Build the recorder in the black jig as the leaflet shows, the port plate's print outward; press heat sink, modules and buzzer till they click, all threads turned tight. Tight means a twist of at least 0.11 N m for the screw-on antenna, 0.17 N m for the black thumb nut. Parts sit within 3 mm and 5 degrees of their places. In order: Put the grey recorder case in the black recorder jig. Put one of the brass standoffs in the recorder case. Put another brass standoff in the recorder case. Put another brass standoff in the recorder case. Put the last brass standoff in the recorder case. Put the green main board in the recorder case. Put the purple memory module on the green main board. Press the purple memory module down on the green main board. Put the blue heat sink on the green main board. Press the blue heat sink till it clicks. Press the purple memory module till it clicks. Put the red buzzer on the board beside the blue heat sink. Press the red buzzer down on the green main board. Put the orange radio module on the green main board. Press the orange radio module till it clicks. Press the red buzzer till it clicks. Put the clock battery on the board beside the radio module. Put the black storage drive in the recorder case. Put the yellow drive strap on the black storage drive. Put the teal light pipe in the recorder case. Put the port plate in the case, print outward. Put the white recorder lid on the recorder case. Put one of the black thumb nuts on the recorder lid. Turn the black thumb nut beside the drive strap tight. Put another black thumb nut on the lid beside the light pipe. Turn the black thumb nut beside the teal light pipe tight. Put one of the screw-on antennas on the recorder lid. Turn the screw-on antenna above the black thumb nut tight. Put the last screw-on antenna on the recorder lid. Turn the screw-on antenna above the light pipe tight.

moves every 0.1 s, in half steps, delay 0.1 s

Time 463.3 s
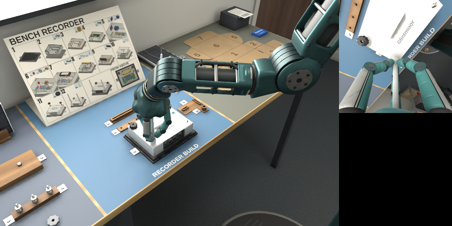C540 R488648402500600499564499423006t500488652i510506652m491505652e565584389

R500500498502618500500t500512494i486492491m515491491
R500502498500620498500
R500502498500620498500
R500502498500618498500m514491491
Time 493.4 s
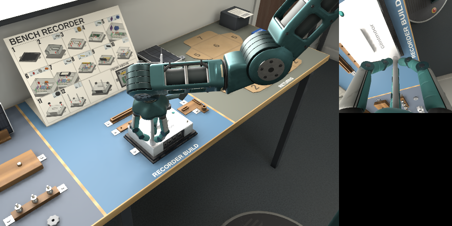C540 R488648402500600499493499400016t500484653i514508652m486508653e550577388

R502500500500436500500
hold
hold
R500502500500500500500
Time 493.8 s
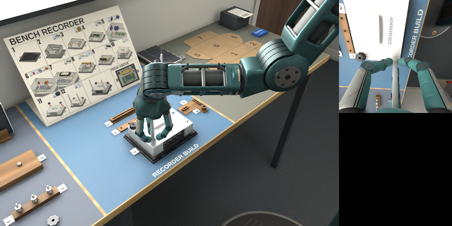C540 R488648402501600499531499405016t500484653i514508652m486508653e559582388

hold
R502498500
R502492500
R500484500
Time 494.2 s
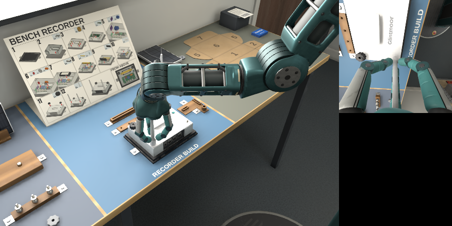C540 R488648402501600500531499405016t500484653i514508652m486508653e559582388

R500470500
R498456500
R500444500
R500438500
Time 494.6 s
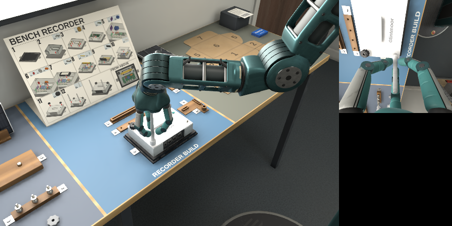C540 R488641402500600500531499405016t500484653i514508652m486508653e560582388

R500434500
R500436500
R500442500
R500452500
